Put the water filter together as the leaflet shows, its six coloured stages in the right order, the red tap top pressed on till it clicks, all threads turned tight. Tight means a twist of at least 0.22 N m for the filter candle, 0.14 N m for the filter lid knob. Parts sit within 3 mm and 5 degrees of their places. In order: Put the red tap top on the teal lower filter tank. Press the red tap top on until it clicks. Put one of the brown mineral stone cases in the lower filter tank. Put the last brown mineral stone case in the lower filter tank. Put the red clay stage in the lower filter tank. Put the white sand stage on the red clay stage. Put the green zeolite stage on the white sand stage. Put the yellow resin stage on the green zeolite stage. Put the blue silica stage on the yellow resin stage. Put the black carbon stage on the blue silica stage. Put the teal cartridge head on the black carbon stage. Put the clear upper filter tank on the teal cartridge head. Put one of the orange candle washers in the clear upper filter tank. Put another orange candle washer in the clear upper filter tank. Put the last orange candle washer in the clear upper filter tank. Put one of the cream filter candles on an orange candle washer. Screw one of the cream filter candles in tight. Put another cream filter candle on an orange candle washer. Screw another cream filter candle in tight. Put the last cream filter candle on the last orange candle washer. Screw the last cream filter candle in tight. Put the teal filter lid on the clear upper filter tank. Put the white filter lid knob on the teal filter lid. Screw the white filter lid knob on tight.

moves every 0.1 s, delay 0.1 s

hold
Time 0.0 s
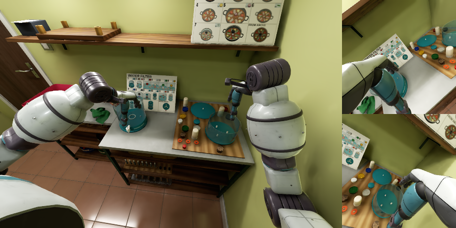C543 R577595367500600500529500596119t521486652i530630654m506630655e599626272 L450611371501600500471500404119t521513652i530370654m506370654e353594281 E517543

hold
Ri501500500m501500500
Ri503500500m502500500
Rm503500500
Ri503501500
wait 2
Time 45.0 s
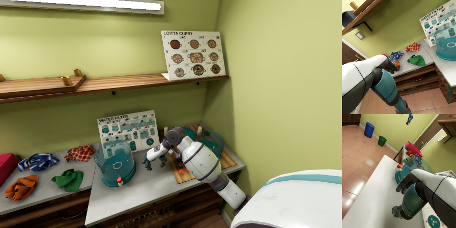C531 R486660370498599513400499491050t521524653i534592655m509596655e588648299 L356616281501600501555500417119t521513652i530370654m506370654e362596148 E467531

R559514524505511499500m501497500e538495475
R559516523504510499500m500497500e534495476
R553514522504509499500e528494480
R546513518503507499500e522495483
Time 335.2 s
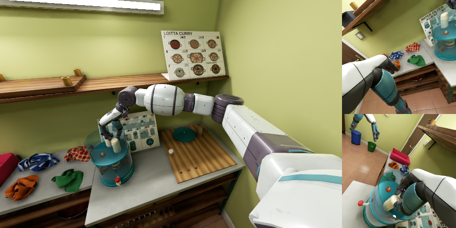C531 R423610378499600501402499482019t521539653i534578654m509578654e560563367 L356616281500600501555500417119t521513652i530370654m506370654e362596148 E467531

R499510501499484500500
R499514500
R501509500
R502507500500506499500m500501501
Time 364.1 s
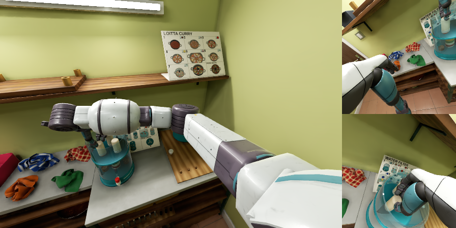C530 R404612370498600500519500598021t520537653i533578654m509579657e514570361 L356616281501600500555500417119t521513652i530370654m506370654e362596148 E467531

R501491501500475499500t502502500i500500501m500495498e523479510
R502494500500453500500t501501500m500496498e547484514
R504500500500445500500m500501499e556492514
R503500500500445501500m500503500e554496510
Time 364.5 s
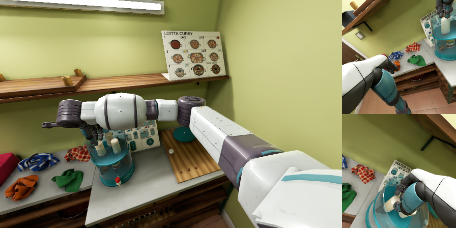C530 R404609370501600502463499593018t522538653i533578655m509575655e528563366 L356616281500600501555500417119t521513652i530370654m506370654e362596148 E467531

R501501501499449501500m500503500
R500500501499454501500
R500501501499458501500
R501500501499462501500e518498502
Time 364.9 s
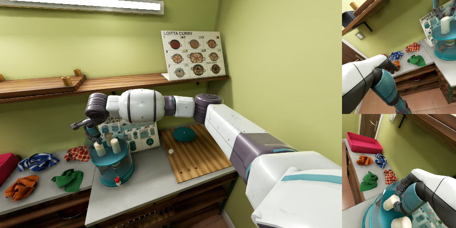C531 R405610370501600502411500546019t522538653i533578655m509578655e543563367 L356616281501600501555500417119t521513652i530370654m506370654e362596148 E467531

R501500502498465501500e511484503
R500501502498468501500e504480502
R499506502499479501500
R500514501499492501500
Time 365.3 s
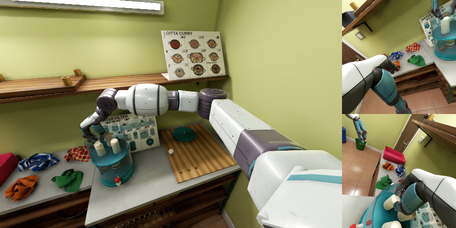C531 R405610371500600502400500504019t522538653i533578655m509578655e544557368 L355616281500600501555500417119t521513652i530370654m506370654e362596148 E467531

R500514500
R502511500499502499500
R503510499499513499500e503497501
R503510499499526499500i500501499m500502502
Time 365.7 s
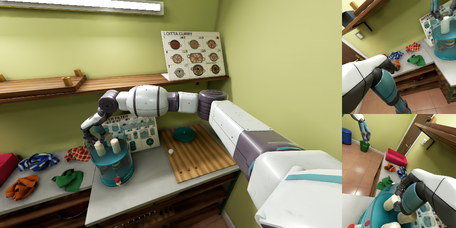C530 R404611371498600502401498510019t522538653i533578655m509577653e545557369 L355616281501600500555500417119t521513652i530370654m506370654e362597148 E467531

R504510498499533499500
R504510498499536498500m501502503
R502509498499539498500
R500509497499541498500i500499500e474503498
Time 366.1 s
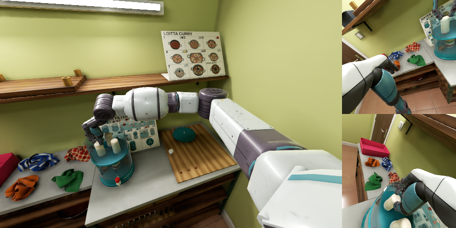C530 R405612371498600501419497559020t522538653i534579654m509579654e542557368 L355616281501600500555500417119t521513652i530370654m506370654e362597148 E467531

R499509496499546498500i500498500e463502497
R498509496499551498500e452504494
R497509498499555498500m500500502e443508489
R496508500499557498500e439511485
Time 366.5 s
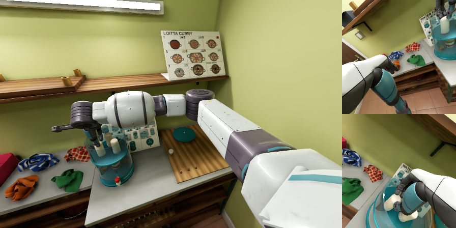C530 R404612370498600501481499598021t521538653i534578654m510580656e524558366 L356616281500600500555500417119t521513652i530370654m506370654e362596148 E467531

R497501501500543498500e453501487
R498493501500520498500i500500501m500499500e476485494
R500491501500492499500e505477503
R502493500500466499500i500500501m500498499e532486509
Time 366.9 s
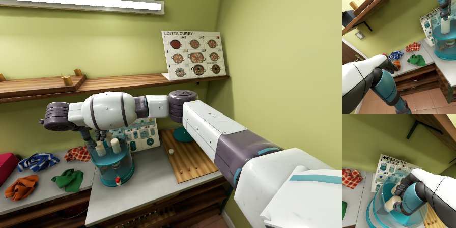C531 R404610370499600501512500599020t521538653i534577655m509579656e516554363 L356616281501600501555500417119t521513652i530370654m506370654e363596148 E467531

R504499500500451499500i500501500m500499499e549500512
R503500500500446501500m500500499e554502511
R502501501500446501500
R501499502500448501500e544497505
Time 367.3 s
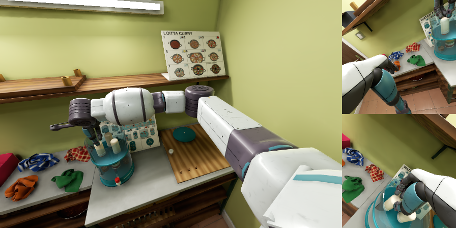C531 R404609370501600502440499580020t522538653i534578655m509578655e534553368 L356616281500600501555500417119t521513652i530370654m506370654e362596148 E467531

R500501501499451501500e533478503
R500500501498458502500e521463502
R500498502498466502500e511467500
R501500501499469501500e504482500
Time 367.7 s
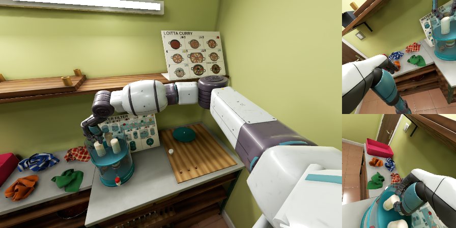C530 R405610370500600502404500528020t522538653i534578655m509578655e544541369 L356616281500600501555500417119t521513652i530370654m506370654e362596148 E467531

R500502502499473501500
R500510502499484501500e499509500
R500515501e499508500
R501512499
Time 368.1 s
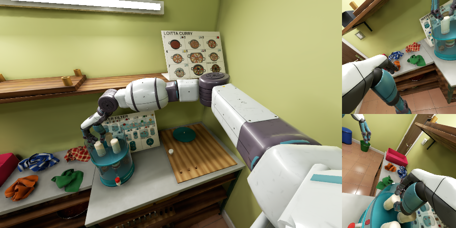C531 R404611371498600502400498503019t522538653i534578655m509578654e544541368 L355616281500600501555500417119t521513652i530370654m506370654e362596148 E467531

R502510499499503499500
R502510499499514499500
R503510498499524499500
R504510498499529498500
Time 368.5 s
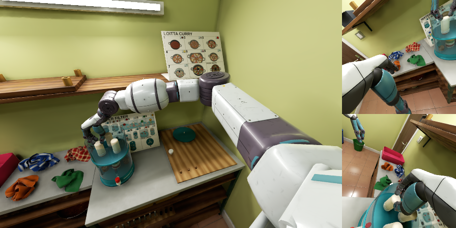C530 R404612371497600502402497521020t522538653i534578655m509578653e544539369 L356616281501600501555500417119t521513652i530370654m506370654e362597148 E467531

R504509498499531498500m500500502
R503510497499534498500e485498499
R501510497499538498500i500499500e478499499
R500510497499541498500e469501497
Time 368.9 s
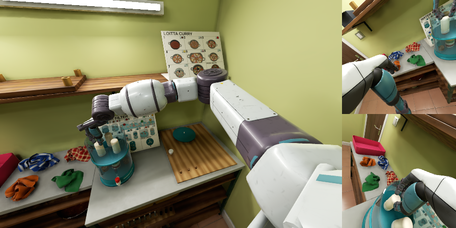C530 R405612371498600501425498566021t522538653i534579655m509579654e539537368 L355616281500600500555500417119t521513652i530370654m506370654e362597148 E467531

R499510497499547498500i499498500m500499502e458502495
R498509497499553499500e448503491
R497509499499557499500e441508488
R497507500499553498500e444510486
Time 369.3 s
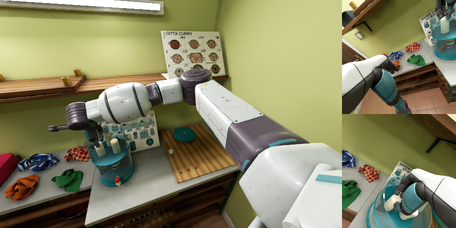C530 R404612370497600501492499600020t520537653i533577655m509578656e520538365 L356616281500600500555500417119t521513652i530370654m506370654e362597148 E467531

R498507500500532498500m500499500
Rm500499499
hold
Ri501501500
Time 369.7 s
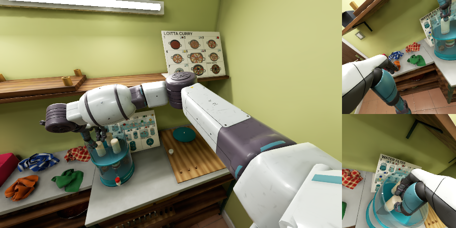C530 R404612370498600501519499598020t520536653i533576654m509578656e511540362 L356616281500600501555500417119t521513652i530370654m506370654e362596148 E467531

R499505500t503503499i501502500m500498498
R499498500
R499491501500495499500t503503500
R500491501500474500500t503503500e525489506
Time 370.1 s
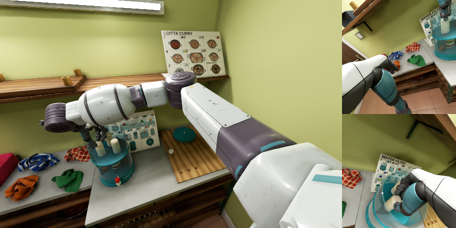C531 R404611369500600501516499599019t522538653i534578654m509578654e512539362 L356616280501600501555500417119t521513652i530370654m506370654e362596148 E467531

R501496500500453500500t501501500e546490511
R504500500499445500500t499499500m500501500e555496512
R504502501499446501500m500501501e553502510
R501500502499452502500e545503507
